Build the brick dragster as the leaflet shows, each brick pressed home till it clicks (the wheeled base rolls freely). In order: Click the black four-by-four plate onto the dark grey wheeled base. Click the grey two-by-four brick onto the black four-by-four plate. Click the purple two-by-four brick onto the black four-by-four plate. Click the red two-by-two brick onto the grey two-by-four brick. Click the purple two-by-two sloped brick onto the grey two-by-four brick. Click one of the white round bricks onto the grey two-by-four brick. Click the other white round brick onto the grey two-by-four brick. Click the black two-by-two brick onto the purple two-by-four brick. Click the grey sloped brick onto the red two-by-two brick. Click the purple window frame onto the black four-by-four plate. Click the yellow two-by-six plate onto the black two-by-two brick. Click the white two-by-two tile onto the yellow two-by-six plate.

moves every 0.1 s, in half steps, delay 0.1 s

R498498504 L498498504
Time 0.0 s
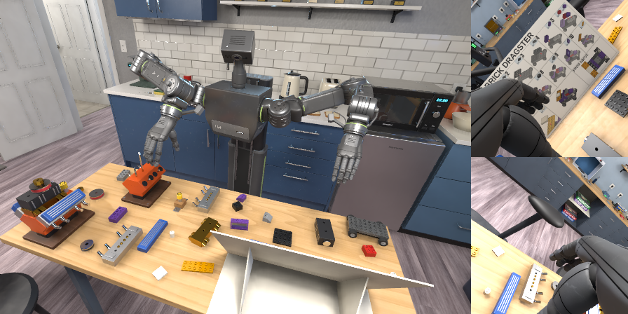C531 R450593399500600500455500411081t513490603i518589604m503590605r489590602l476588586e415544482 L582600396500600500545500589081t513510603i518411604m503410605r489410602l476412586e621561485

R498494504 L498494504
R498484504e502486498 L498484504e500486498
R498468502e502470498 L500468502e500470498
R498452502e502454498 L500452502e500454498
R500436504e502446500 L500436502e500446498
R500432504e502444500 L498432504e500444496
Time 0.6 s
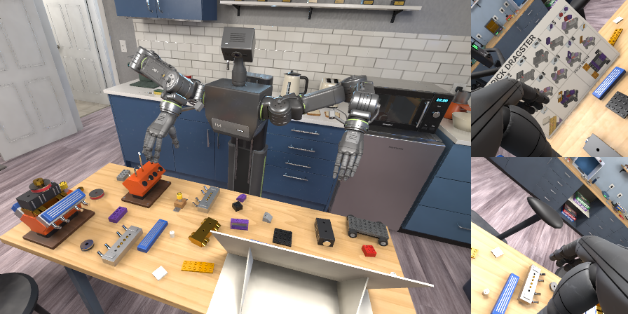C531 R450588399500600500454500411081t513490603i518589604m503590605r489590602l476588586e415539482 L582595396500600500545500589081t513510603i518411604m503410605r489410602l476412586e621555485

R500434504e502444500 L498434504e500444498
R498442502e502446498 L498440504e500446498
R498444502e502446498 L498444502e500446498
R498448502e500446498 L498446502e500446498
R498444504e500444498 L498444502e500444498
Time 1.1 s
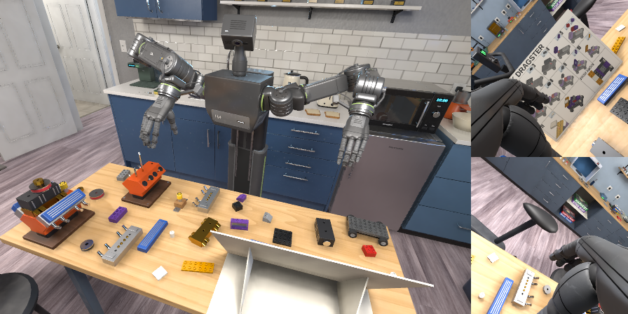C531 R450576399500600500455500411081t513490603i518589604m503590605r489590602l476588586e415528482 L582583396500600500545500589081t513510603i518411604m503410605r489410602l476412586e621544485

R500442504e500442498 L500440504e500444498
R500440504e500442498 L500440504e500442498
R500440504e502442498 L500440504e500440498
R498442504e502442498 L498442504e500442498
R498450504e500444498 L498450502e500442498
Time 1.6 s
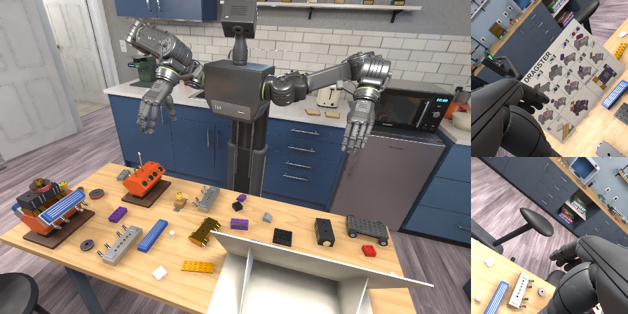C531 R450565400500600500454500411081t513490603i518589604m503590605r489590602l476588586e415517482 L582572396500600500545500589081t513510603i518411604m503410605r489410602l476412586e621533485

R498464504e500456496 L498462502e500454498
hold
hold
R498496502
hold
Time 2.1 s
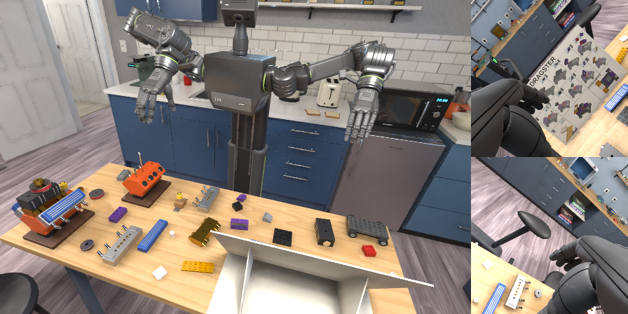C531 R450560400500600500455500411081t513490603i518589604m503590605r489590602l476588586e415511482 L582566396500600500545500589081t513510603i518411604m503410605r489410602l476412586e621527485

hold
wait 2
Li499500500m500510501r500506501l500501500
Li497500500m500537490r500528499l501515506
Li496500500m501550470r501552479l504541500
Li496500500m502539461r502549457l506553479
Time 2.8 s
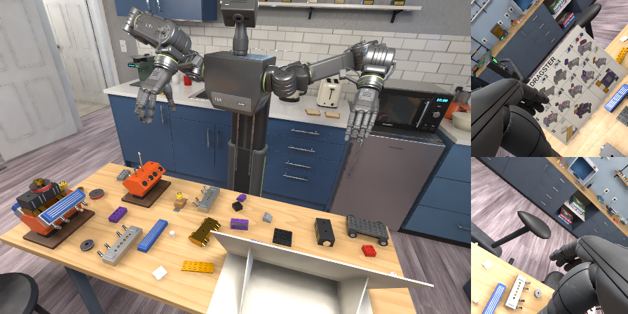C531 R450560399500600500454500411081t513490603i518589604m503590605r489590602l476588586e415511482 L582566396500600500545500589076t513510603i516411604m503434602r490427603l477420589e621527485

Lm502519469r501529458l504539462
Lr500507475l502516466
Lm500502494r500500490
Lm500500496r500500496
L498500502r501500498l501500498
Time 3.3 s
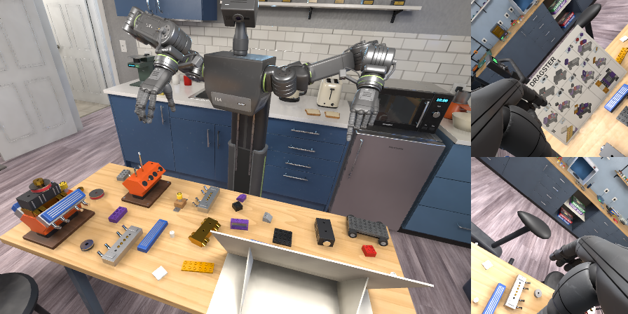C531 R450560399500600500454500411081t513490603i518589604m503590605r489590602l476588586e415511482 L582566396500600500545500589060t513511603i513412604m505464565r491467558l482467553e621527485

L490502497500506496500r501500498
L473510484499514490500l500500498
L450522470501528484500e497500428
L424540454500540478500e492508396
L397562444500552478500l500500499e486524367
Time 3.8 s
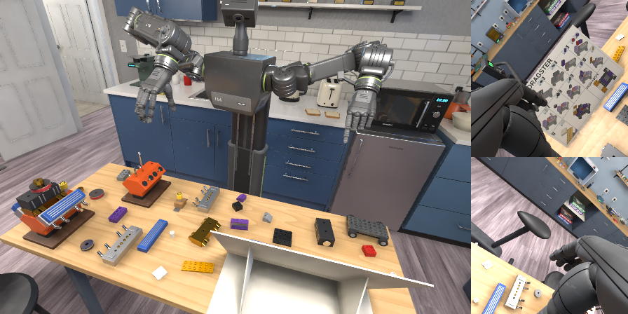C531 R450560400500600500454500411081t513490603i518589604m503590605r489590602l476588586e415511482 L578568393505600500553497585060t513511603i513412604m505463563r492467555l482467551e621527476

L377584439498560480500e481552351
L363608442499564486500e472586342
L358628455498564494500e467622352
L365646468498558502500e462654374
Re502500498 L384656483501546510500e461680409
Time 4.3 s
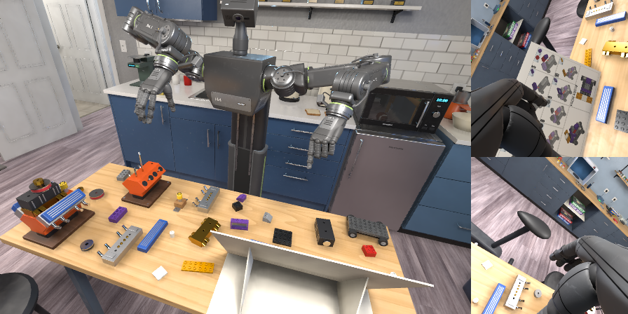C531 R450560399500600500454500411081t513490603i518589604m503590605r489590602l476588586e415511482 L554587381516599496581489558060t513511603i513412604m505463563r492467555l482467550e616544448

L412664499501532516500e462692449
L447666510503516518500e467698494
L482664521505502518500e475690534
L512654529507492514500e479668562
L533636536509486509500e484638575
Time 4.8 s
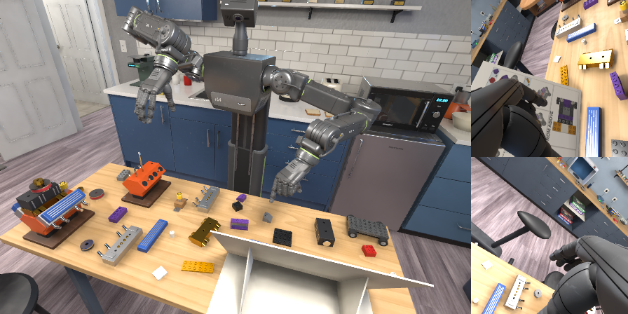C531 R450560399500600500454500411081t513490603i518589604m503590605r489590602l476588586e415511482 L540618381506600497590496542060t513511603i513412604m505463563r492467555l482467550e610579445

L543614535508484503500e488604575
L538584531506486502500e491572561
L528552522504490500500e493542539
Le496522520
hold
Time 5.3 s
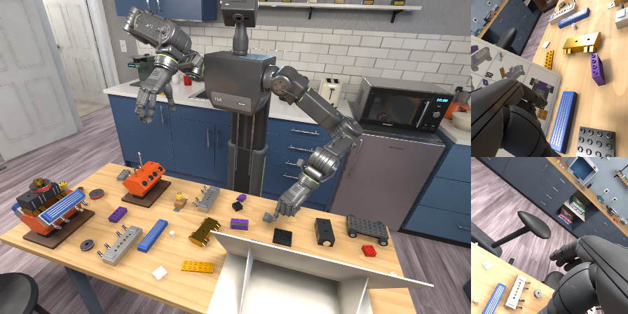C531 R450560400500600500454500411081t513490603i518589604m503590605r489590602l476588586e415511482 L546637386502600502587497550060t513511603i513412604m505463563r492467555l482467550e609593456

hold
hold
L498498504
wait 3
L498496506
hold
hold
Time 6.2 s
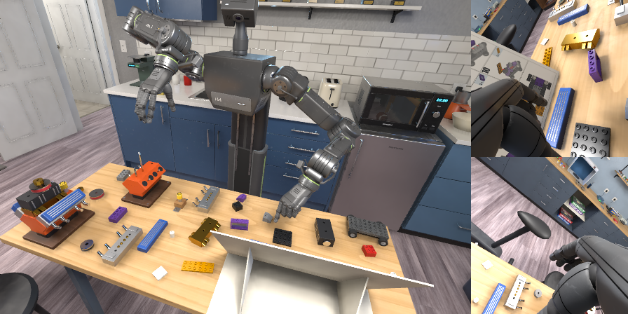C531 R450560399500600500454500411081t513490603i518589604m503590605r489590602l476588586e415511482 L547637387503600502586497550060t513511603i513412604m505463563r492467555l482467550e609594457

hold
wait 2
Ri498500500m500490501r500495501l500499500
Ri497500500m500463490r500472498l501485506
Ri496500500m501450470r501448478l504459500
Rm502461461r502452460l506447479
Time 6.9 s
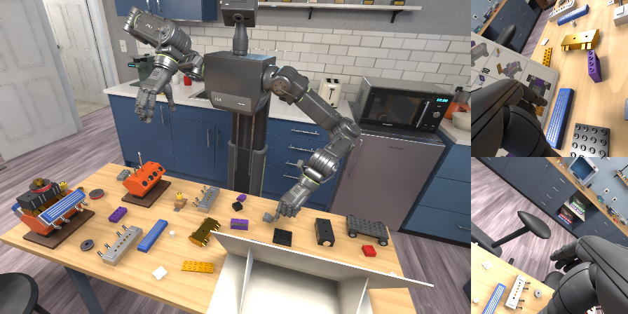C531 R450560399500600500454500411076t513490603i516589604m503566602r490573603l477580589e415511482 L547637387503600502586497550060t513511603i513412604m505463563r492467555l482467550e609594457

Ri498500500m502481469r501472457l504461462
Rl502484466
Rm500498494r501499492
Rm500500496r500500498
Rm500500497r500500498l501500498 L498500504t500495501i500505501
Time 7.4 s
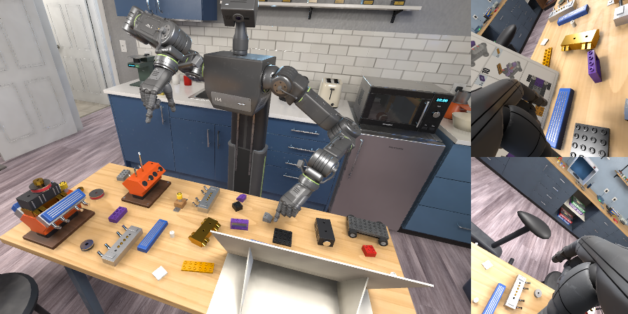C531 R450560399500600500454500411061t513489603i513589604m505536565r492534558l482533553e415511482 L547637387503600502586497550060t513511603i513412604m505463563r492467555l482467550e609594457

Rr500500498 L498506504t500491500i500510496
Rr500500498l500500498 L498524504t500489496i500512492
L500556502t500487489i500509489
L500580502t500488487i500509488
Rl500500499 L500592502t500489490i500510493
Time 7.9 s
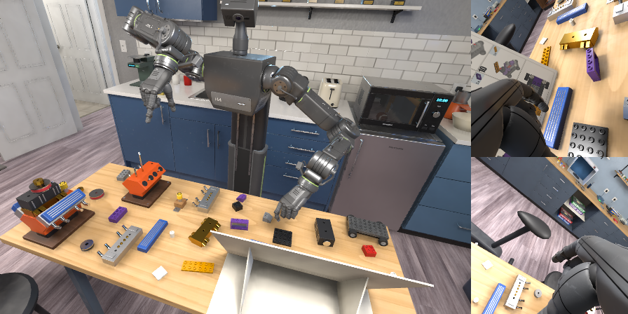C531 R450560399500600500454500411061t513489603i513589604m505536563r492534556l482533551e415511482 L547642387503600502586497550038t513496598i513427597m505463563r492467555l482467550e607596458

L498586504t500496499i500502500
L498568504t500490498i501510496m500500498r500499499l500500499
L498546504t500499499i500503499m500501500r500499500l501500500
Li500500498
Lt501500499i500499501m500500501r500500501
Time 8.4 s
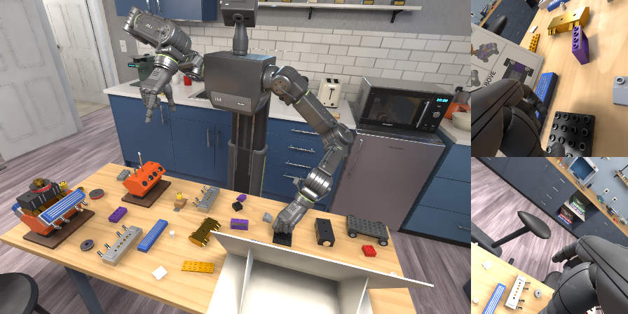C531 R450560399500600500455500411061t513489603i513589604m505536563r492534556l482533550e415511482 L547656387503600502586497550022t513485591i514438591m505464562r492466555l482467550e604601459

Lt501491498i502509498m500500499r500500499l500500499
Lt500499500i500501500m500499500r500501500l499500500
Lt499500500
Lt500503500r500500501l500500501
Lt500501500
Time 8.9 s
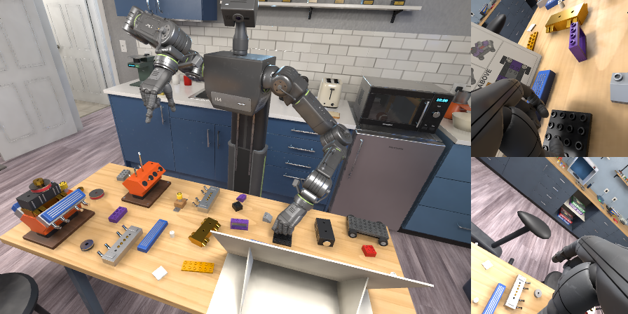C531 R450560399500600500454500411061t513489603i513589604m505536563r492534556l482533550e415511482 L547657387503600502586497550021t513484590i514438591m505463562r492467555l482467550e604602459

hold
L500498502
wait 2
L500510500
L500522500500502498500
L500532500
L500534500
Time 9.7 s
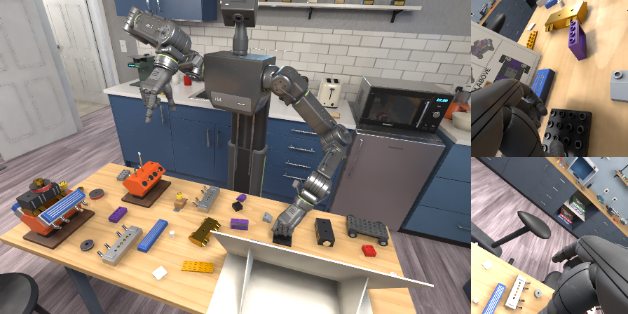C531 R450560399500600500454500411061t513489603i513589604m505536563r492534556l482533550e415511482 L547659386503600502587496550022t513484590i514437591m505463563r492466556l482467550e603603459

L500530502
L500522502
L500512502
hold
hold
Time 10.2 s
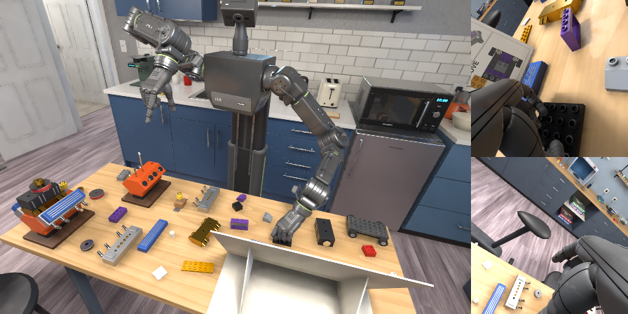C531 R450560399500600500454500411061t513489603i513589604m505536563r492534556l482533550e415511482 L547664386504600502587496550022t513484590i514437591m505463563r492466556l482467550e601604459

hold
Lt500497500i500502500
Lt501495500i501504500
hold
Li501504501
Lt500499500i500500501
Lt500500499i500502499m500500499r500500499l500500499
Lt500498499i500504499m500500497r500500497l500500498
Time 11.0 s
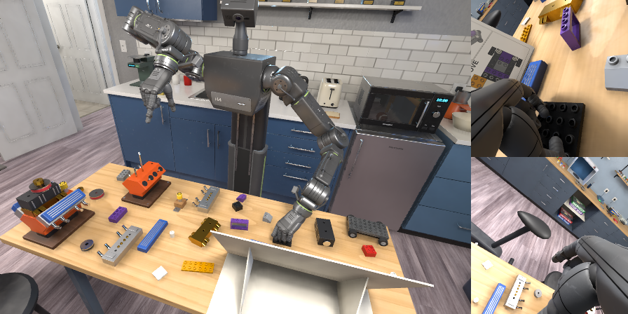C531 R450560399500600500455500411061t513489603i513589604m505536563r492534556l482533550e415511482 L547664386504600502587496550017t514481590i514441591m505463562r492466555l482467550e601604459

hold
L500500502t500496499i500504499m500500497l501500498
Li501505499m500500497r500500498l501500498
Lt501495499r500500498
Lm500500497r500500498l500500498
Lr500500498l500500498
hold
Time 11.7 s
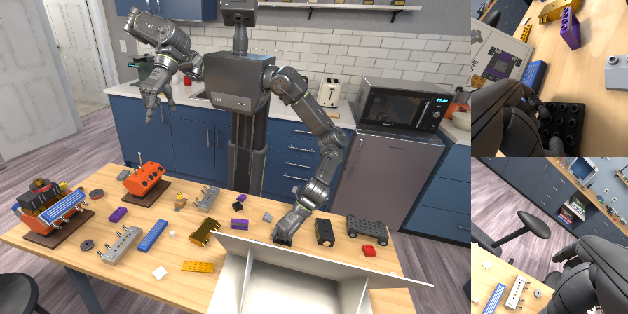C531 R450560399500600500454500411061t513489603i513589604m505536563r492534556l482533550e415511482 L547664386504600502587496550016t514481591i514441591m505463556r492466551l482467546e601604459

Lt500494498m500500498r499500498l500499498
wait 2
L498492502m500499498r500499498l500499499
L498480500
L500460494500510500500
L501438484500524500500
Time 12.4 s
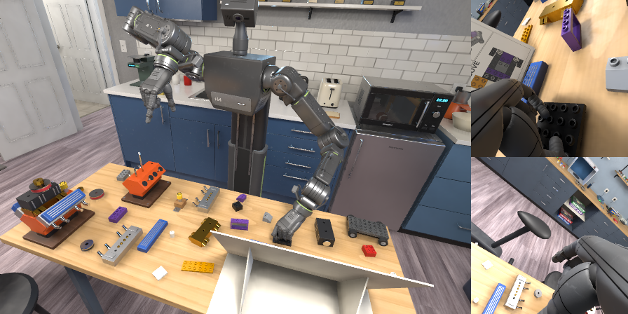C531 R450560399500600500455500411061t513489603i513589604m505536563r492534556l482533550e415511482 L547662386504600502587496549016t514480590i514441592m505462553r492465548l482465544e602603458

L502416472500540502500
L501404460500552502500i500504499r500499500l500499499
L501410458500552502500t500498500i500503499
L499424464500546502500t500502502i500500502m500502510r500501508l501502507
L500450478t500499502i500503502e491476459
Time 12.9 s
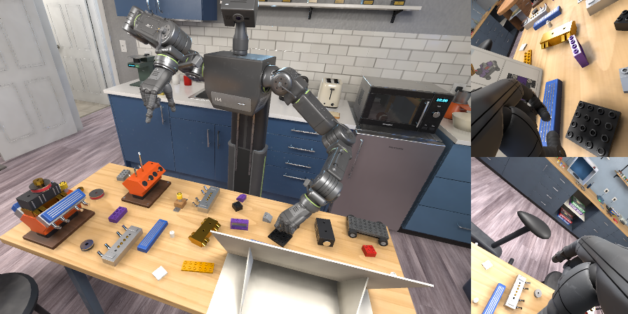C531 R450560399500600500454500411061t513489603i513589604m505536563r492534556l482533550e415511482 L547647379503600501598497522007t514475589i515447590m505463554r492465549l482465544e601597447

Lt500497501m500501508
Li500505500l500500502
Lt500496500i500505500
Li501505500
Lt500497500i500505500
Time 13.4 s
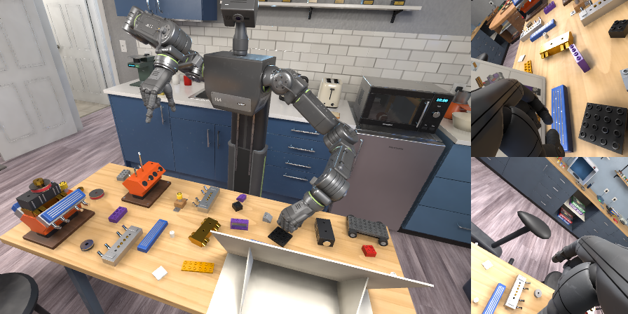C531 R450560400500600500454500411061t513489603i513589604m505536563r492534556l482533550e415511482 L547644377503600501599497515000t514471591i515453592m505464562r492466555l482467550e601595445

Lt500497500i501505499
L498498504t500501500i499496500
L497496510t500508500i499488499
L495496518500502500500t500513500i498483500
L492516533500506500500t499514501i498485500
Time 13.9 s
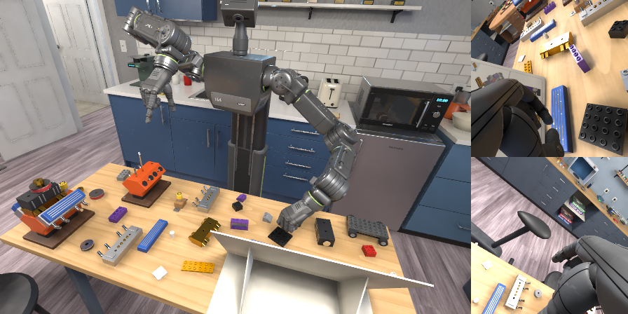C531 R450560399500600500454500411061t513489603i513589604m505536563r492534556l482533550e415511482 L547643378503600501599497515009t514476591i515445591m505464562r492466555l482467550e601594445

L491542543500512500500
L490562549500514500500t499504500
L490568547500516498500t500501499
L491558537
L494544525498508500500
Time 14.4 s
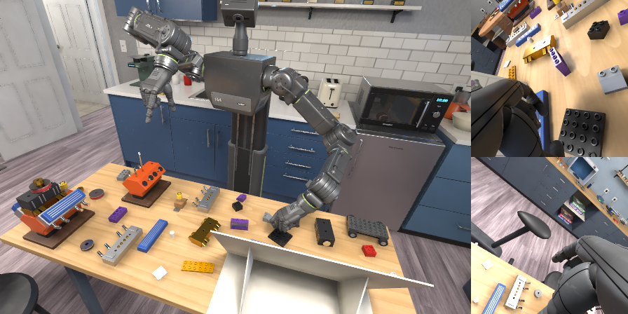C531 R450560399500600500454500411061t513489603i513589604m505536563r492534556l482533550e415511482 L545653385503600501600497507022t513484591i513436592m505464562r492466555l482467550e601598449

L495528516
hold
L498504506500502500500
hold
hold
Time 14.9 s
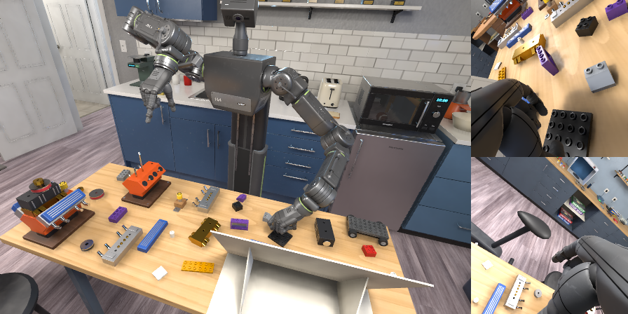C531 R450560399500600500454500411061t513489603i513589604m505536563r492534556l482533550e415511482 L545657387503600500600497505022t514484590i513436592m505464562r492466555l482467550e601599450

hold
L498510500
L498522500
L500532500
L500536502
L500530502
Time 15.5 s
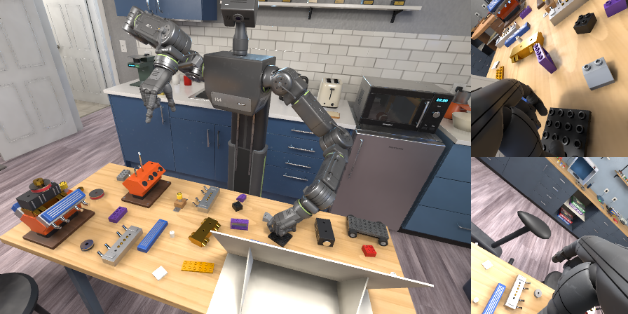C531 R450560399500600500454500411061t513489603i513589604m505536563r492534556l482533550e415511482 L545661387503600500600497505022t514484590i513436592m505464562r492466555l482467550e599601450

L498522502
L498512502
hold
hold
hold
